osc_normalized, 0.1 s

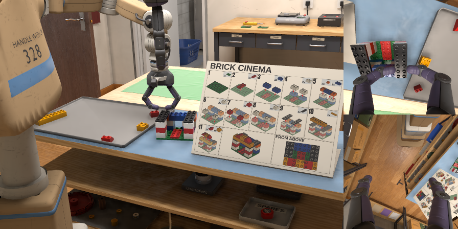R 375 -163 410, 0 0 -100, 0 100 0, 126, tips 0 -74 146, 0 74 147. L 382 382 88, 1 1 -100, -97 24 0, 21, tips 0 20 128, 0 -18 128. Base. Camera 362 -989 594, 3 93 -36, 100 -6 -5

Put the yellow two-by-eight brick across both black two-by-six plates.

[0.000, 0.000, 0.000, 0.000, 0.000, 0.000, -1.00, 0.000, 0.000, 0.000, 0.000, 0.000, 0.000, 0.000, 0.000, 0.000, 0.000, 0.000, 0.000, 0.60, 0.000, 0.008, 0.004, 0.000, 0.000, 0.000, 0.000, 0.000, 0.000]
